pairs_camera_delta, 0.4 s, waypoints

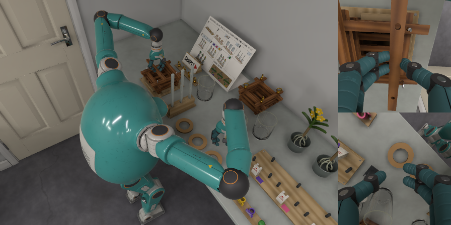R 236 132 1146, -1 64 77, -97 -18 14, 25, tips 0 -22 146, 12 21 147, -12 20 146. L -71 -255 1528, -2 63 78, -85 40 -34, 12, tips 0 16 145, 12 -13 146, -12 -13 147. Base. Camera 1178, 1 -63 -78

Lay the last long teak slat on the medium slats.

R: grip=-1 thumb thumb_x=+0 thumb_y=+1 thumb_z=+0 index index_x=+0 index_y=+0 index_z=+0 middle middle_x=+0 middle_y=+0 middle_z=+0 | L: position x=-5 y=+2 z=+1 rotation rx=+0.3 ry=+0.3 rz=-0.3 grip=-11 thumb thumb_x=+0 thumb_y=-26 thumb_z=-13 index index_x=+0 index_y=+20 index_z=-10 middle middle_x=+0 middle_y=+20 middle_z=-9
